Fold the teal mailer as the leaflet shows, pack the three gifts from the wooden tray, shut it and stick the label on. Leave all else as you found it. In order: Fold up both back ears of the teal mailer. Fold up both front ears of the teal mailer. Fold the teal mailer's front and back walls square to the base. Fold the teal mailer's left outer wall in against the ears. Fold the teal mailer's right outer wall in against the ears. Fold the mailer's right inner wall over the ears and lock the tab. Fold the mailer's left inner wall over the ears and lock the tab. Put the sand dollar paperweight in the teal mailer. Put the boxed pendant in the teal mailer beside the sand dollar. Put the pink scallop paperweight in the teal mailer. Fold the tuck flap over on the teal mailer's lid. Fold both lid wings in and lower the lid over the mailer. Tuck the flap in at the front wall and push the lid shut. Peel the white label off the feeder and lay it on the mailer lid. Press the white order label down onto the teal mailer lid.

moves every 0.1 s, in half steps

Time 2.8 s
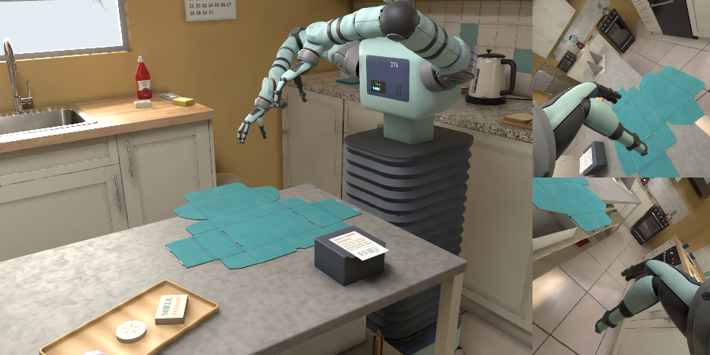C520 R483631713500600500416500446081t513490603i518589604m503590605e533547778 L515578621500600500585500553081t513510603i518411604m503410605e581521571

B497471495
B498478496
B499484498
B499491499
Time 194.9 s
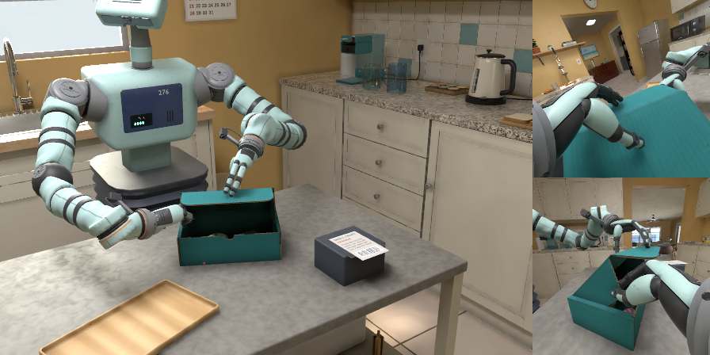C520 R446627524509557582595470511000t517539603i516551608m504548607e370605536 L474611530455582464484532593071t513503604i518419606m503419605e517606633

Rt500498500i500501499m500502499
Rt499498500i500502500m500503500
Rt499494500i499506499m500505500
Rt497485501i500510498m500508499
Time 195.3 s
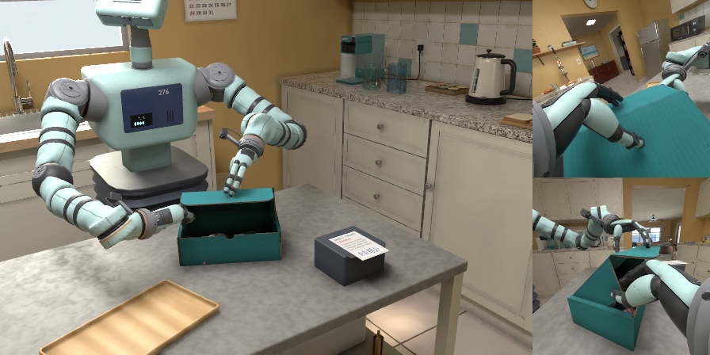C520 R446627525509557582595470511004t516536603i516553607m504551606e370605536 L474611530455582464484532593071t513503604i518419606m503419605e517606633

Rt497487501i501508497m500506499
Rt497491501
Lm500501500
R500498491t499498501i501500500
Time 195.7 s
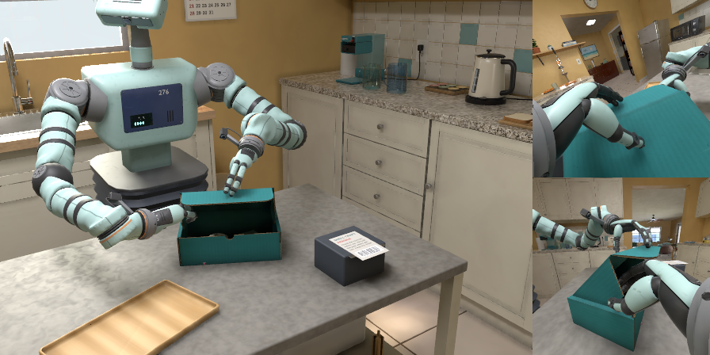C520 R446627525509557582595470511023t513523604i517561604m504557605e370605536 L474611530455582464484532593071t513503604i518419606m504419605e517606633

R500498478i501498500e537486502
R493498472i501496501e542484503
R483498471e536480500
R468494476496500500500e505492497
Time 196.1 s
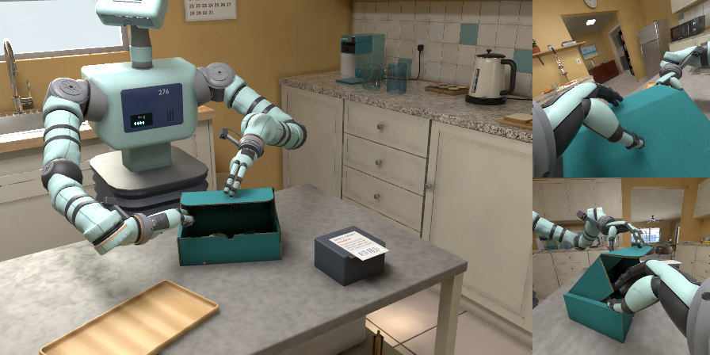C520 R444627518509556582595469511023t513522605i518558605m504557605e376602536 L474611530455582464484532593071t513503604i518419606m504419605e517606633

R453488486488502499500t500497500i499502501m500503500e469514500
R439482504476504497500t500492500i499508500m500508500e423538508
R435476526464504496500t500486500i500513500m500513500
R441474552452506493500t500484500i500515500m500516500
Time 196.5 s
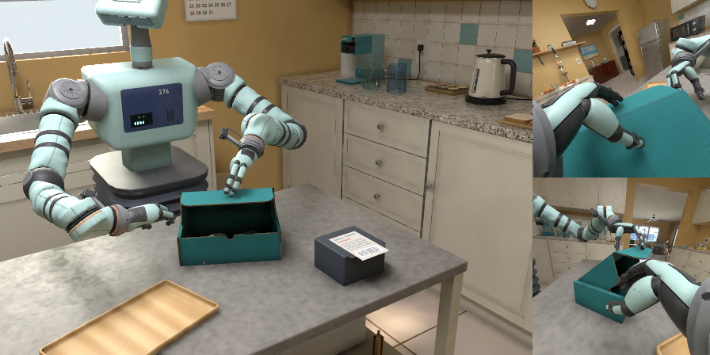C520 R433624518512570570594470514037t513515605i518565605m504564605e360609538 L474611530455582464484532593071t513503604i518419606m504419605e517606633

R451474572442508491500i500511500
R465478585441508494500e415544545
R478484594446506496500e440540546
R492490603454506498500e460532540 Lm499500500
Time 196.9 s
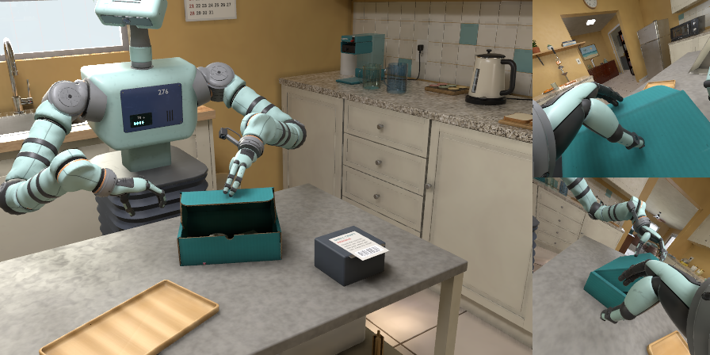C520 R425621534519593532594474520059t513504605i518575605m504576605e340619548 L474611530455582464484532593071t513503604i518419606m504419605e517606633

R504496610462506504500e480526531
R520504611471504508500e506520517
R535512605476504510500e531514504
R550518589483504511500e558512495
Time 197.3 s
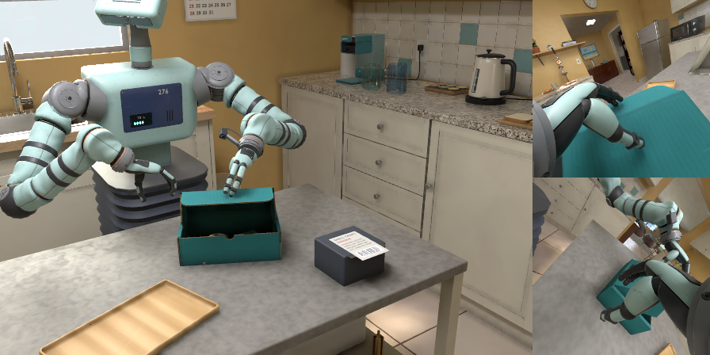C520 R428623556515599507596484521060t513503605i518575605m504576605e340623552 L474611530455582464484532593071t513503604i518419606m503419605e517606633

R567524574488502513500e582510490 Lm501500500
R583530554494502514500e600508494
R595536537496500513500e606508505
R602540524498500510500e602508516
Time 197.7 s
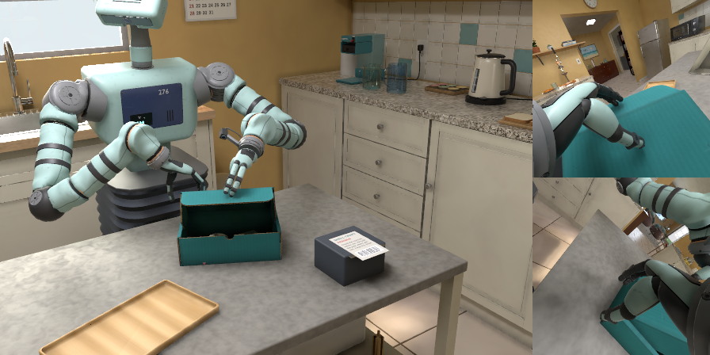C520 R446630568504600500598496520060t513503605i518575605m504576605e360625551 L474611530455582464484532593071t513503604i518419606m504419605e517606633

R602542516499500507500e595506524
R594540504500500504500e581504526
R581536492
R560528485 Lm499501500
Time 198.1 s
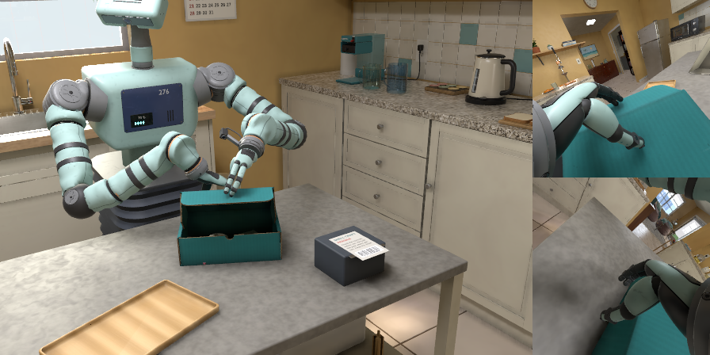C520 R466639568499600500598501520060t513503605i518575605m504576605e378626556 L474611531455582464484532593071t513503604i518419606m504419605e517606633

R541520479
R522512478
R509508478
hold
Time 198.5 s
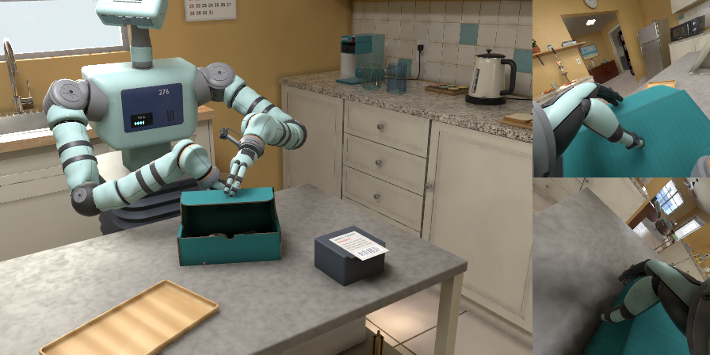C520 R472643564500600500598500520060t513503605i518575605m504576605e382624556 L474611531455582464484532593071t513503604i518419606m503419605e517606633

R498498496
hold
hold
R500498500 L499498498507502501500t500498500i500501500m500503500
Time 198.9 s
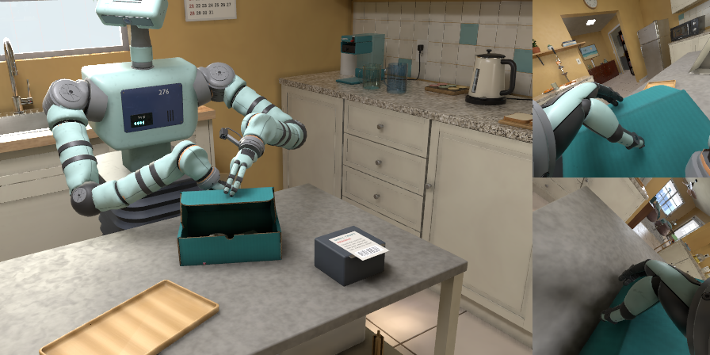C520 R473643563500600500598500520060t513503605i518575605m504576605e382624556 L474611531455582465484531594071t513503604i518419606m503419605e517606633

L501500497514506502500m500501500
R499496498 L502502495521508503500t500492501i500504501m500503500
L501504493524508503500t500488501i500507501m500504500
R499498498 L502504495526506503500t500484500i500510500m500506500
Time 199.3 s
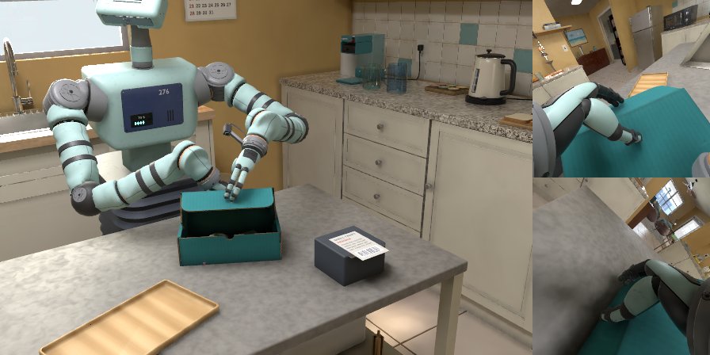C520 R473643563500600500598500520060t513503605i518575605m504576605e382624556 L475612530452585481489516598058t513493605i518425606m504421605e518600629

L500506496528506502500t500486499i500509500m500506500
R498496501498500501500 L498506496530504503500t500494499i500504499
L497508499530502503500t500504500i500497500m500502500
L498508501530502503500t500508501i500495500
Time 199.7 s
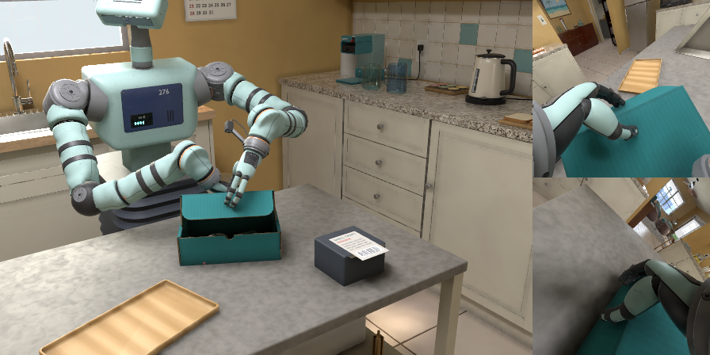C520 R473643562500600500598500520060t513503605i518575605m504576605e382624556 L475615529449586502492493599049t513487605i518429606m504423605e517593622

L499508503530500503500t500506500i500499500m499507501
L499506503530500503500m499508500
L497506504525500501500t500501499m499509500
L497502504m499508500
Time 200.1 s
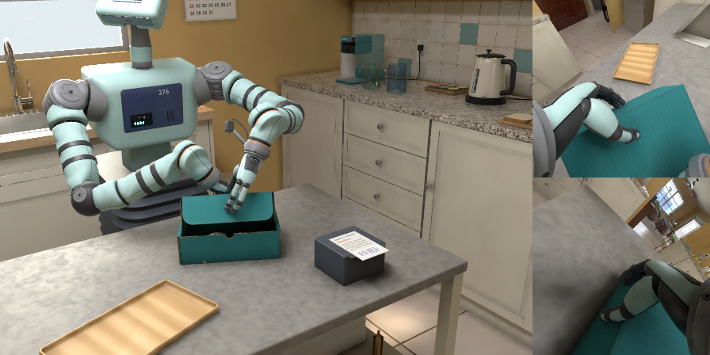C520 R473643562500600500598500520060t513503605i518575605m504576605e382624556 L475616530448583519492474596051t513492605i518429606m504426605e514587616

Lm499508500
Rt499500499 L499496503m499508500
hold
Lm500507499
Rt498499500
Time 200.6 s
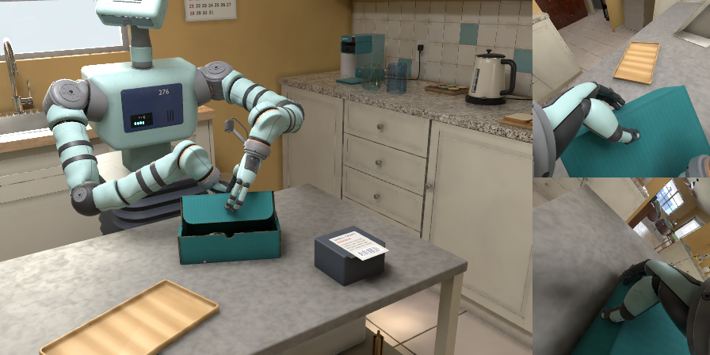C520 R473643563500600500598500520059t514504604i518575605m504576605e382624556 L475616530448583519492474596050t513492604i518429606m504429606e514587615

Rt498498500m499499500
Lt500499500m499505499
L498502505510500502500t500495500i500503500m500501500
Rt498499500 L496508506526500503500
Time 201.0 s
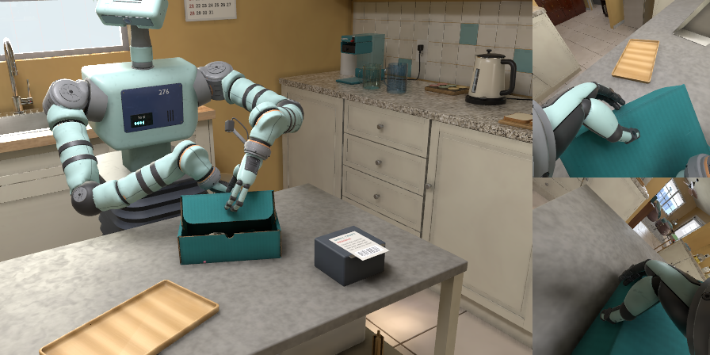C520 R473643563500600499598500520060t513503604i518575605m504575605e382624556 L475616530447582523493468595047t513490604i518430606m504429605e513586614

Rt498499500m499500500 L496508506528500502500i500503499m499500500
R497498499502502499500t498499500 L496506506522500500500t500499500i500500499m499502500
L498502505513500500500t500495500i500502500m499504500
R497496499500500500500t498499500 Li500502500m500504500
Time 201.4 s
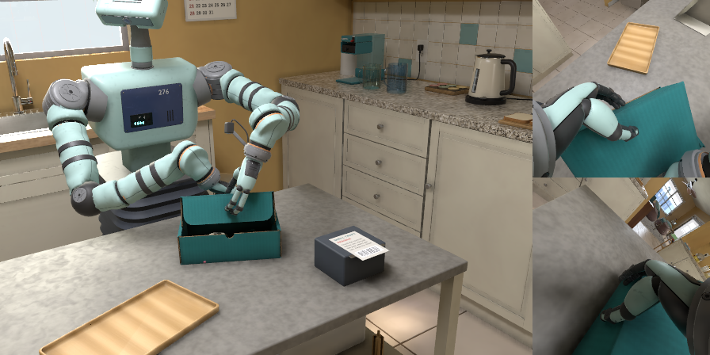C520 R473643563500600500598500519060t513503604i518575605m504576605e382624556 L475617531447577534493456589043t513486604i518432605m504427605e510583610

Rt498499500m498499500 L497500504502500499500
hold
Lt500504500m499507500
hold
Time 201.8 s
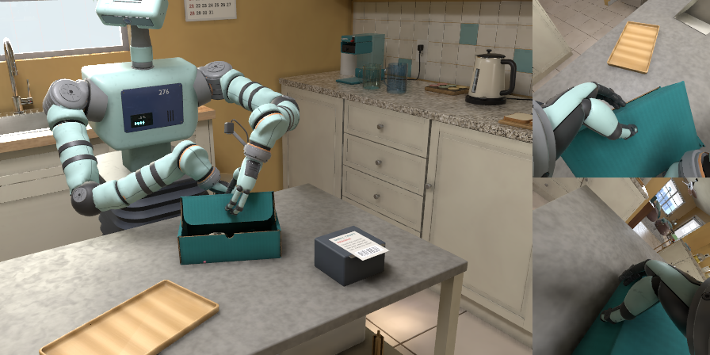C520 R473643563500600500598500520060t513503605i518575605m503576605e382624556 L475617531447577535493455589041t513485604i518434605m504429605e510583610

L497502504505498502500m499508500
L497506504510498502500i500499500m499508500
Rm499499499 L497510504512498501500
L497512504513498500500t500499500i500501500m500503500
